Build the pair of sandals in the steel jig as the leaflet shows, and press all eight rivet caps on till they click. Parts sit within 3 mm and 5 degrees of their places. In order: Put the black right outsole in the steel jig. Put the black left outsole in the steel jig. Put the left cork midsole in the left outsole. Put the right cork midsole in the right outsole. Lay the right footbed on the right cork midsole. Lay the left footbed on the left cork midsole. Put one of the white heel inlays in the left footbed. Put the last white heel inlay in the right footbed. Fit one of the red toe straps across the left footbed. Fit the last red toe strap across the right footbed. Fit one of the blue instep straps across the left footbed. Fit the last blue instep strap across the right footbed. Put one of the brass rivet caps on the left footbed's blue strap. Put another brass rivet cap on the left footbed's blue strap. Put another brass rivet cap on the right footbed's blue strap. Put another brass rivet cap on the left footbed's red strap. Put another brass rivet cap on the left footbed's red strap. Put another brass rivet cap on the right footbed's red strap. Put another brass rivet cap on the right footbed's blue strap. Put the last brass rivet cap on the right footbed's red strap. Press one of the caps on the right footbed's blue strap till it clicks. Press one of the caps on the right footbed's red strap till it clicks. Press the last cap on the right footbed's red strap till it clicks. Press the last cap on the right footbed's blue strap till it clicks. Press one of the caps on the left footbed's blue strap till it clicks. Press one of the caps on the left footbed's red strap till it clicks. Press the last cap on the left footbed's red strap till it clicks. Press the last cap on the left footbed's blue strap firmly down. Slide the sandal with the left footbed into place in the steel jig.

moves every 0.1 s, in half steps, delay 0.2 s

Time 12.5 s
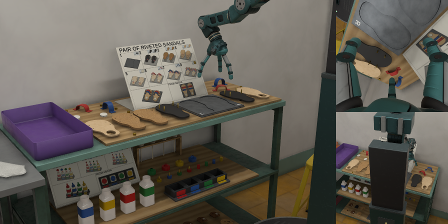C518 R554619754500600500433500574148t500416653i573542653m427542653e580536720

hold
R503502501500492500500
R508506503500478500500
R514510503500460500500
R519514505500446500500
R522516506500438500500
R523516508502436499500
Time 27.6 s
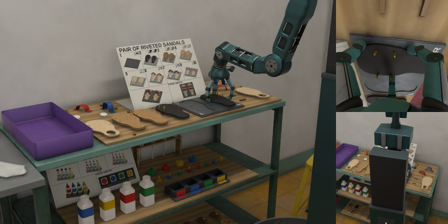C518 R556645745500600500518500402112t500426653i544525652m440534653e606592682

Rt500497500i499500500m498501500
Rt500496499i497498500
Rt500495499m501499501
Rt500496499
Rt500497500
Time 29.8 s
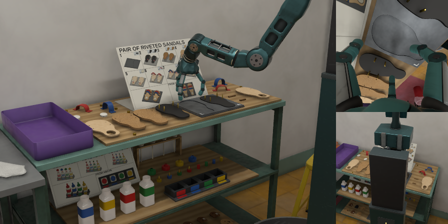C518 R514633720501600500558500419121t500420653i547527652m437537653e584584681

R417512450501476502500
R440520464501482502500
R465524478500490500500
R488518492498496501500
R497506499
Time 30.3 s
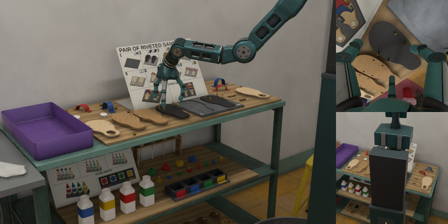C518 R495637709501600500572499430121t500420653i547527652m437537653e571576679

hold
R500500500501500502500
R500500500
Rt500498500i511506500m507496500
Rm515491502
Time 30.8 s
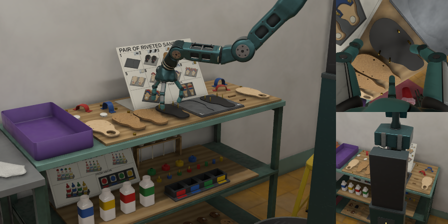C518 R495637709500600500572500431122t500420653i548527652m437536653e571576679

Ri510506500m515491502
Ri508504500m513493500
Ri506504500m508495499
Ri506504500m506497498
Ri506503500
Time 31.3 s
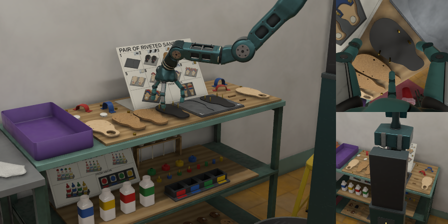C518 R495637709500600500572500431120t500418653i562536653m455526654e571576679

Ri505503500
hold
hold
R500518500
R500534500
R500540500
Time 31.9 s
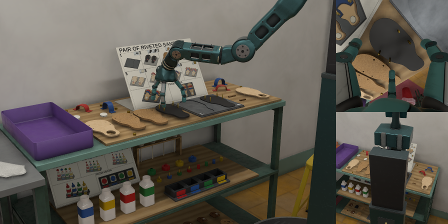C518 R495638709500600500572500431123t500418653i569540653m458524652e571576679

R498532501
R500524500
R500514500
hold
hold
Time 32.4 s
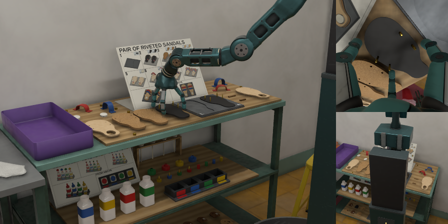C518 R495646709500600500572500431123t500418653i569540653m458524652e570575679

Rt500508500i498499500m502499500
Rt500515500i493496500m504498500
Rt500517500i490494500m504498500
Rt500500499i489494500m504498500
Rt500501500i497498501
